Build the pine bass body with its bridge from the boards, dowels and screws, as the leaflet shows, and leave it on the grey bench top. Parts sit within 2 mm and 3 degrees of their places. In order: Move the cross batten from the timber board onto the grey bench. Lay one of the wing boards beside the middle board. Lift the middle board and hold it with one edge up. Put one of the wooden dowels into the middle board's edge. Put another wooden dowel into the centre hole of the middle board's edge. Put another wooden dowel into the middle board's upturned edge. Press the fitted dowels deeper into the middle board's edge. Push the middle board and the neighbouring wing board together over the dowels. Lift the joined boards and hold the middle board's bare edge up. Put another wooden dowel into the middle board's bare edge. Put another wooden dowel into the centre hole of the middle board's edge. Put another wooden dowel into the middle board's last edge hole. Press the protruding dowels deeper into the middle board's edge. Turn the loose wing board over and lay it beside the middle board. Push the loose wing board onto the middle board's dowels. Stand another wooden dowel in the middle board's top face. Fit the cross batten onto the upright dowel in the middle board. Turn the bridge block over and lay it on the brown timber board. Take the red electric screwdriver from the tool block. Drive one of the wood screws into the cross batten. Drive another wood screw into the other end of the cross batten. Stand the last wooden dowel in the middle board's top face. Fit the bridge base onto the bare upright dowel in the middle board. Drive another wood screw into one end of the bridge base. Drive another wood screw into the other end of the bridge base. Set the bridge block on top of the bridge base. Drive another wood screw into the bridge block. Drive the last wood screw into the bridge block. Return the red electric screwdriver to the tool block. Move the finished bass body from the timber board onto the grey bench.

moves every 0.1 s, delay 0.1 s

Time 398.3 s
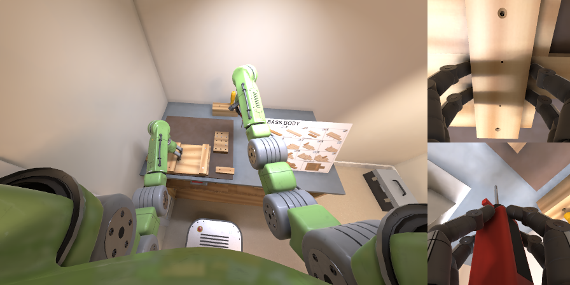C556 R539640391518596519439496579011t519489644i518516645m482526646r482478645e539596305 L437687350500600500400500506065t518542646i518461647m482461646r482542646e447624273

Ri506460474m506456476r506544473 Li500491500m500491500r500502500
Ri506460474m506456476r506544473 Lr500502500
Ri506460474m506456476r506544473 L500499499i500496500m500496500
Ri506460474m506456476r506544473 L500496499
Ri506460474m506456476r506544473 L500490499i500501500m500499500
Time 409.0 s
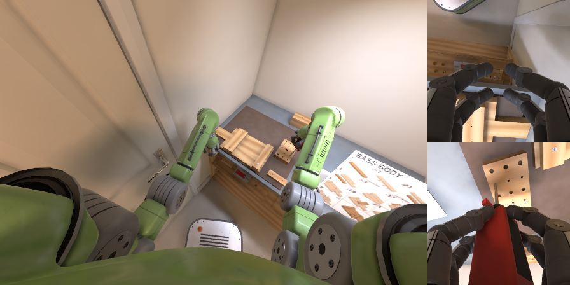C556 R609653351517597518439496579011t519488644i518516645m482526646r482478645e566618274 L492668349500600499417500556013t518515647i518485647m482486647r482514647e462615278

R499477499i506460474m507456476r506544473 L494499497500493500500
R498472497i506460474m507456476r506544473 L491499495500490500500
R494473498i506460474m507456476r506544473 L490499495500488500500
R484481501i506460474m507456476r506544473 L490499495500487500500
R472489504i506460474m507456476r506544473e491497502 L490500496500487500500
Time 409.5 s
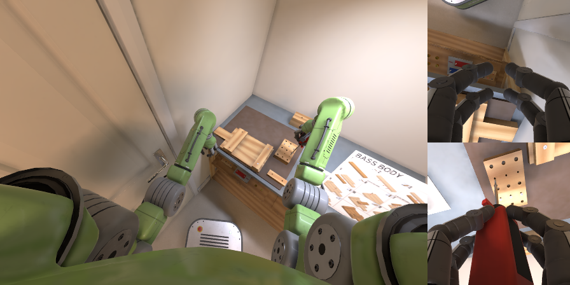C556 R608642351517597519439496579011t519488644i518516645m482526646r482478645e566613275 L488668347500600499409500541013t518515647i518485647m482486647r482514647e461615276

R459492506i506460474m507456476r506544473e485500501 L490499496500487500500
R450492507i506460474m507456476r506544473 L490499496500487500500
R446495507i506460474m507456476r506544473 L489499496501487500500
R445497506i506460474m507456476r506544473 L489500495500487500500
R445498506i506460474m507456476r506544473 L490499495500487500500
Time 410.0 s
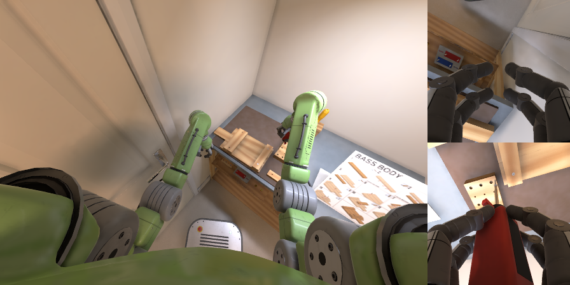C556 R585640354518597518439496579011t519488644i518516645m482526646r482478645e558612274 L483668345500600500402500518013t518515647i518485647m482486647r482514647e459615273

R446499507i506460474m507456476r506544473 L491499495500487500500
R447499507i506460474m507456476r506544473 L491500496500487500500
R447498507i506460474m507456476r506544473 L491500496500487500500
R447498507i506460474m507456476r506544473 L490500496500487500500
R446498507i506460474m507456476r506544473e482497510 L490499495500487500500
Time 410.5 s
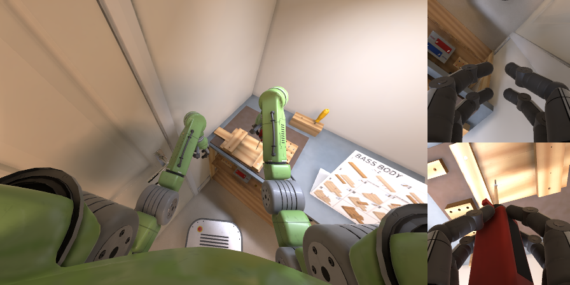C556 R556640358518597518439496579011t519488644i518516645m482526646r482478645e548610275 L479668344500600499400500494013t518515647i518485647m482486647r482514647e457614270

R446499507i506460474m507456476r506544473 L491499495500487500500
R449501506i506460474m507456476r506544473 L491499495500487500500
R454503505i506460474m507456476r506544473 L492499496500489500500
R461505504i506460474m507456476r506544473 L493500496500490500500
R470504504i506460474m507456476r506544473 L495499497500492500500
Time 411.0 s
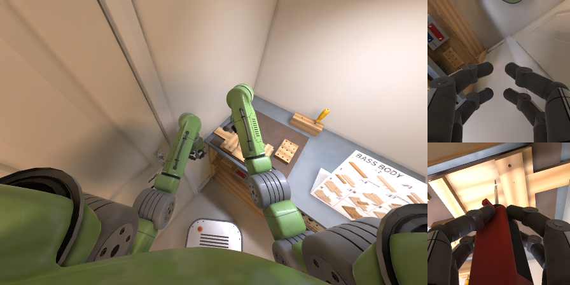C556 R529641362518597518439496579011t519488644i518516645m482526646r482478645e539607280 L474668342501600500404501471013t518515647i518485647m482486647r482514647e455613267

R480502502i506460474m507456476r506544473 L497499498500495500500
R491500500i506460474m507456476r506544473
R498499499i506460474m507456476r506544473
Ri506460474m507456476r506544473
Ri506460474m507456476r506544473
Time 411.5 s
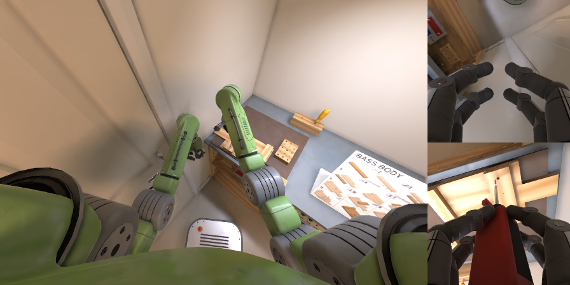C556 R522643363517597518439496579011t519488644i518516645m482526646r482478645e535606282 L473668341501600500406501465013t518515647i518485647m482486647r482514647e455613267

Ri506460474m507456476r506544473
Ri506460474m507456476r506544473
Ri506460474m507456476r506544473
Ri506460474m507456476r506544473 L501499498
Ri506460474m507456476r506544473
Ri506460474m507456476r506544473
Ri506460474m507456476r506544473
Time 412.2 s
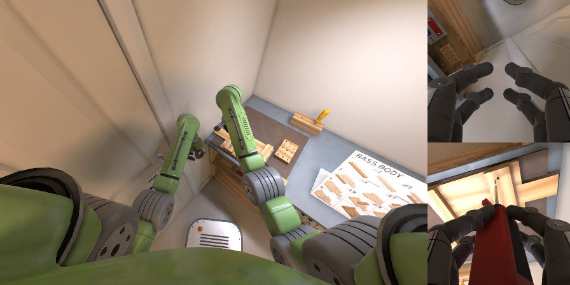C556 R522643363517597518439496579011t519488644i518516645m482526646r482478645e535606282 L473668341501600500406501465013t518515647i518485647m482486647r482514647e455613267

Ri506460474m507456476r506544473
R499500500i506460474m507456476r506544473 L500500499
R497503503i506460474m507456476r506544473
R497504503i506460474m507456476r506544473
R499503501i506460474m507456476r506544473
R500503499i506460474m507456476r506544473
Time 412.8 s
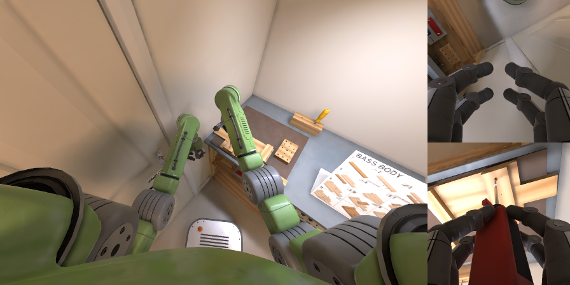C556 R521644365517597518439496579011t519488644i518516645m482526646r482478645e534606283 L473668341501600500406501465013t518515647i518485647m482486647r482514647e455613267

R500503498i506460474m507456476r506544473
R500504498i506460474m507456476r506544473
R501504498t496526484i506460474m507456476r506544473
R501505498i506460474m507456476r506544473
R500506499i506460474m507456476r506544473
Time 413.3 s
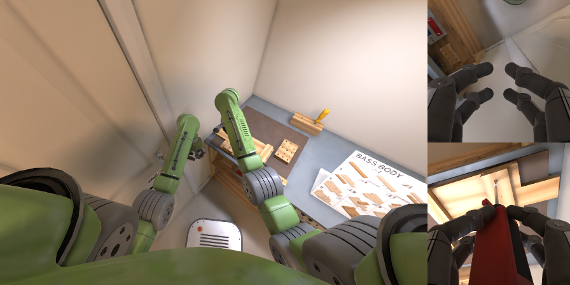C556 R521647364517597518439496579011t519488644i518516645m482526646r482478645e534608283 L473668341501600500406501465013t518515647i518485647m482486647r482514647e455613267

R500507499i506460474m507456476r506544473
R500506498i506460475m507456477r506544474
R501506497i506460475m507456477r506544474
R501506497500500500500i506460474m507456476r506544473
R501508496499500500500i506460474m507456476r506544473
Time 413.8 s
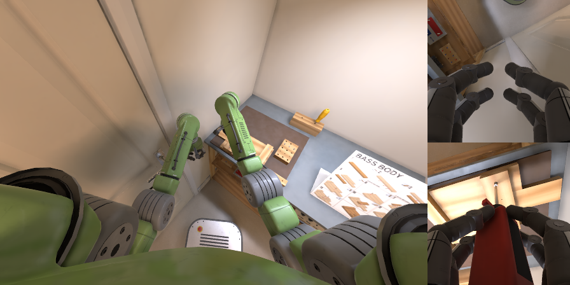C556 R521651364517597519439495579011t519488644i518516645m482526646r482478645e535610282 L473668341501600500406501465013t518515647i518485647m482486647r482514647e455613267

R501511496498500500500i506460475m507456477r506544474
R501513496497500500500i506460475m507456477r506544474
R502516496i506460475m507456477r506544474
R502516496t499525485
hold
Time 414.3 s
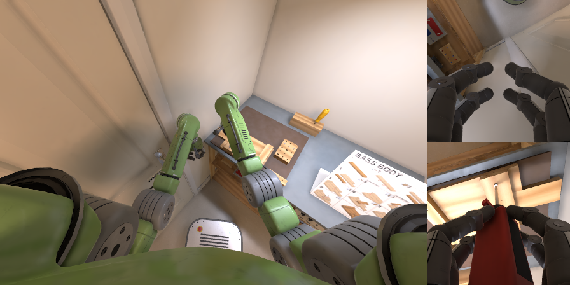C556 R521651365517597519439495579011t519489644i518516645m482526646r482479645e535610283 L473668342501600500406501465013t518515647i518485647m482486647r482514647e455613268

hold
hold
R503516495
R503516494495501499500
hold
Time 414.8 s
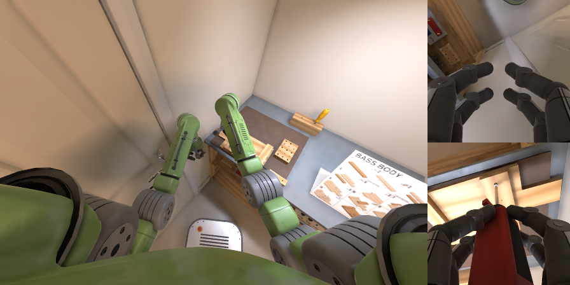C556 R521651365517597520439495579011t520489644i518516645m482526646r482479645e535611282 L473668342501600500406501465013t518515647i518485647m482486647r482514647e455613268

hold
R503516494
R503517494
hold
hold
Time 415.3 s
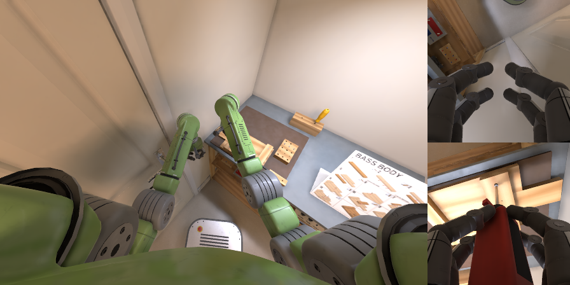C556 R521652365517597520439495579011t520489644i518516645m482526646r482479645e535611282 L473668342501600500406501465013t518515647i518485647m482486647r482514647e455613268

R503517495
R503517495
hold
R503517494
hold
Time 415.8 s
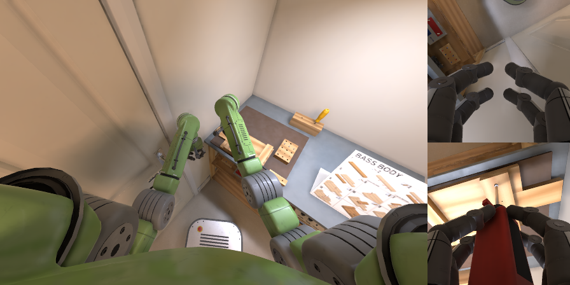C556 R521652365517597520439495579011t520489644i518516645m482526646r482479645e535611282 L473668342501600500406501465013t518515647i518485647m482486647r482514647e455613268

R503517495
R503517495
R503517494
hold
R503517495
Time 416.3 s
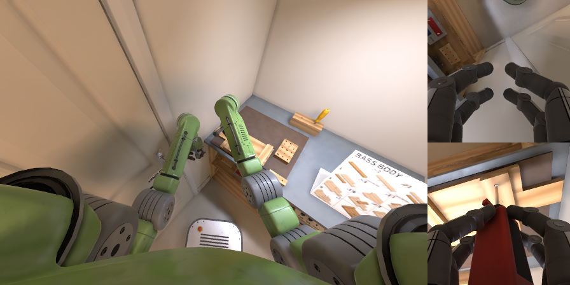C556 R521653365517597520439495579011t520489644i518516645m482526646r482479645e535611282 L473668342501600500406501465013t518515647i518485647m482486647r482514647e455613268

R503517495
hold
R503517494
hold
R503517495
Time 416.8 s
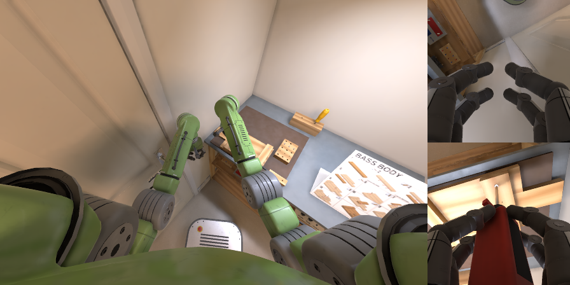C556 R521653365517597520439495579011t520489644i518516645m482526646r482479645e535611282 L473668342501600500406501465013t518515647i518485647m482486647r482514647e455613268

R503517495
hold
R503517494
hold
R503517495
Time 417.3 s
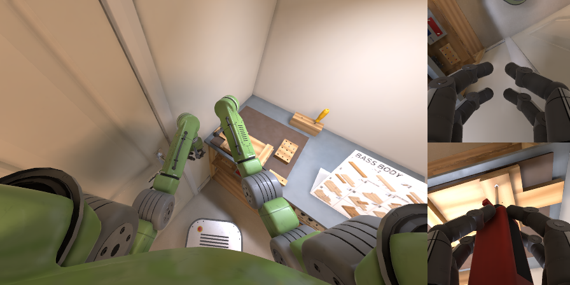C556 R521654365517597520439495579011t520489644i518516645m482526646r482479645e535611282 L473668342501600500406501465013t518515647i518485647m482486647r482514647e455613268

hold
R503517495495501500500
hold
hold
hold
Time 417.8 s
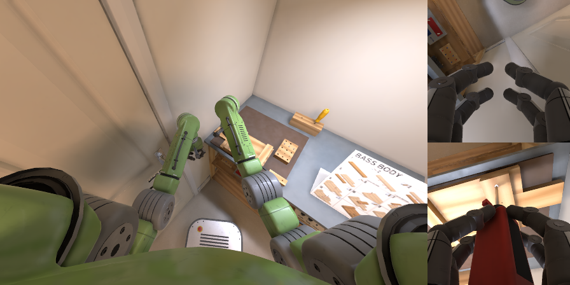C556 R521654365517597520438495578011t520489644i518516645m482526646r482479645e535612282 L473668342501600500406501465013t518515647i518485647m482486647r482514647e455613268

hold
hold
hold
hold
hold
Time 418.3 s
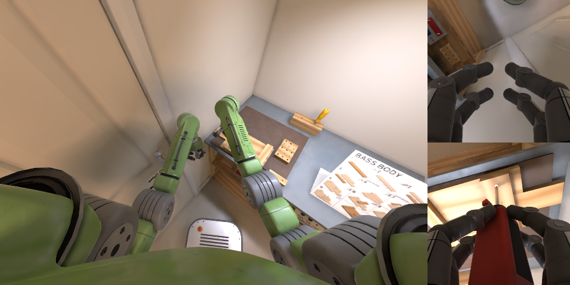C556 R521654365517597520438495578011t520489644i518516645m482526645r482479645e535612282 L473668342501600500406501465013t518515647i518485647m482486647r482514647e455613268

hold
hold
R503518494
hold
hold
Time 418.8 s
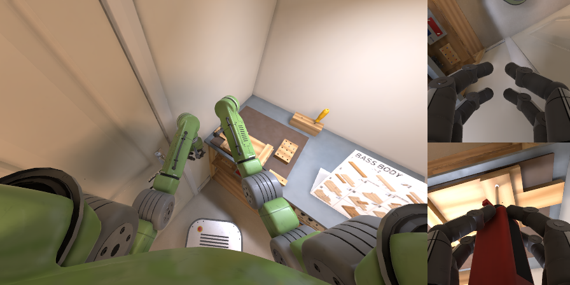C556 R521654365517597520438495578010t520490643i518516645m482526645r482479645e535612282 L473668342501600500406501465013t518515647i518485647m482486647r482514647e455613268

hold
hold
hold
hold
hold
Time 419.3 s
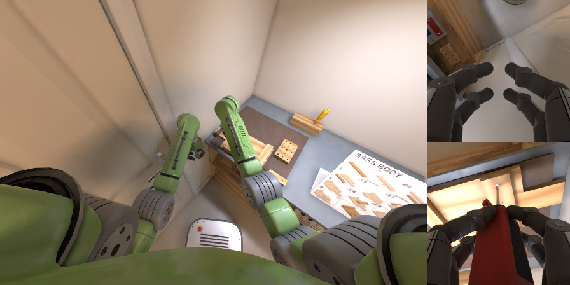C556 R521654365517597520438495578010t520490643i518516645m482526645r482479645e535612282 L473668342501600500406501465013t518515647i518485647m482486647r482514647e455613268

hold
hold
hold
hold
R502518496
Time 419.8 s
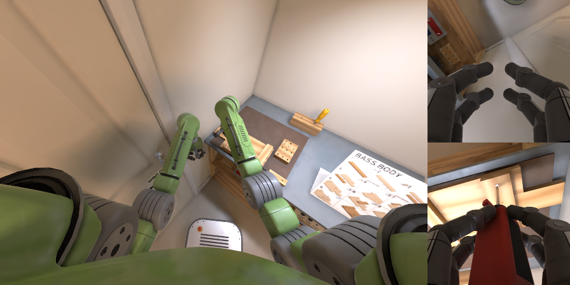C556 R521654365517597520438495578010t520490643i518516645m482526645r482479645e535612282 L473668342501600500406501465013t518515647i518485647m482486647r482514647e455613268

hold
hold
hold
hold
hold
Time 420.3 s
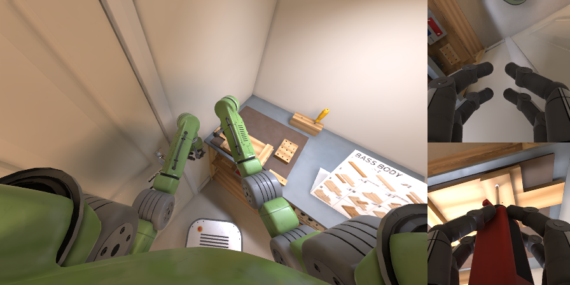C556 R521654365517597520437495578010t520490643i518516645m482526645r482479645e535612282 L473668342501600500406501465013t518515647i518485647m482486647r482514647e455613268

hold
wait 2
R503517495
hold
hold
R502518495
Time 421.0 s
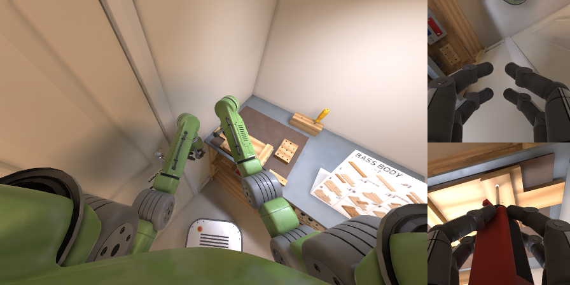C556 R521654365517597520438495578010t520490643i518516645m482526645r482479645e535612282 L473668342501600500406501465013t518515647i518485647m482486647r482514647e455613268

hold
R502517495
hold
hold
hold
hold
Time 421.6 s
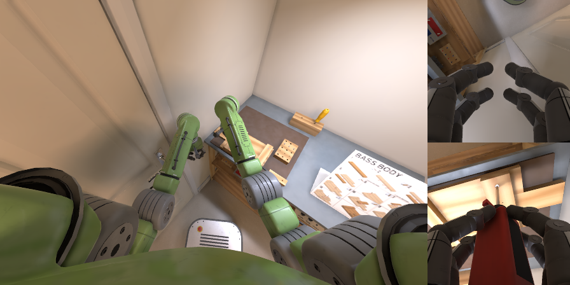C556 R521654365517597520438495578010t520490643i518516645m482526645r482479645e535612282 L473668342501600500406501465013t518515647i518485647m482486647r482514647e455613268

hold
hold
R502513497496502500500 L503500500
R502509499497502500500 L505500499500501500500
R501504500498502501500 L507500498500502500500
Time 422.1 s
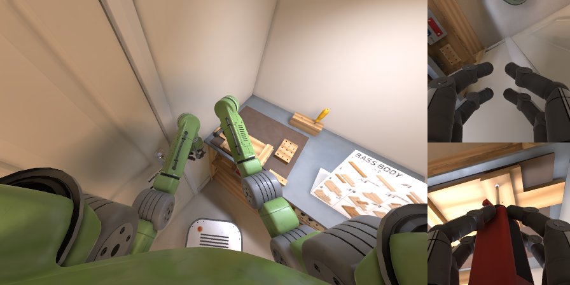C556 R521654365517596520438495578010t520490643i518516645m482526645r482479645e535612282 L474668342501600500406501465013t518515647i518485647m482486647r482514647e455613268

R501498501499502501500 L508500498500502500500
R501492500 L508499500500502500500
R501486499 L508499501500502500500
R500482499 L508499500500502500500
R501481498 L508500499500502500500
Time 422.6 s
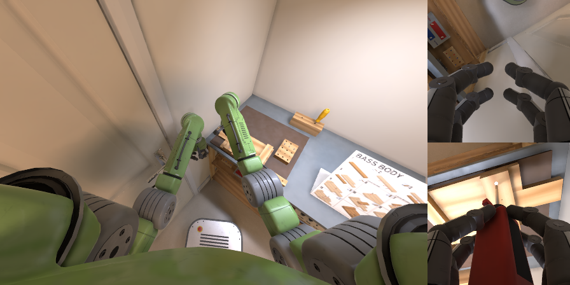C556 R521650364517597518439496579010t520490643i518516645m482525646r482479645e535610282 L478668341501600499405500469013t518515647i518485647m482486647r482514647e456612267

R509486498500497500500 L508500500500503500500
R518492498500493500500 L509500499
R529495498500489500500 L508500496501502500500
R537493498500486500500 L506499494501502500500
R540493498500484500500 L505499492500502500500
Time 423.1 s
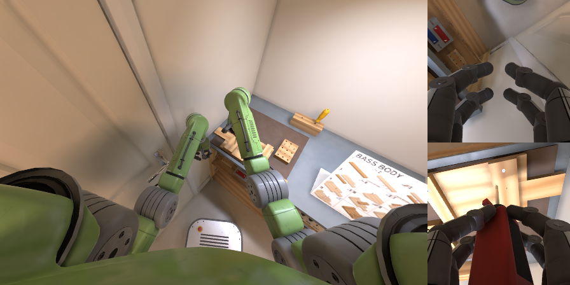C556 R530645364514597520430495571010t520490643i518516645m482525646r482479645e538609281 L482668341500600500404500473013t518515647i518485647m482486647r482514647e457612268

R540493498500484500500 L506500491500502500500
R539493498500485500500 L505500492500502500500
R538493498500485500500 L505500493500502500500
R534493498500486499500 L506500495500503500500
R530494498500488499500 L506500496
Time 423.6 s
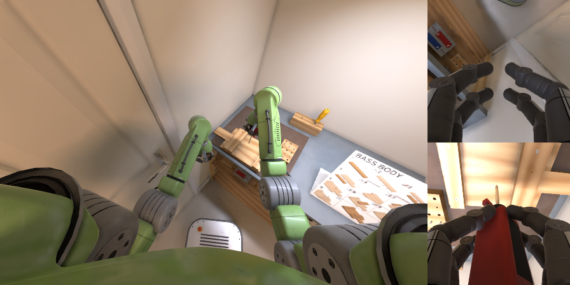C556 R551642364507597523412495548010t520490643i518516645m482525646r482479645e547611278 L485668338500600500403500477013t518515647i518485647m482486647r482514647e457612266

R524495498500491499500 L504499497500501500500
R517496498500494500500 L503499498500501499500
R508497498500497500500
R502498499
hold
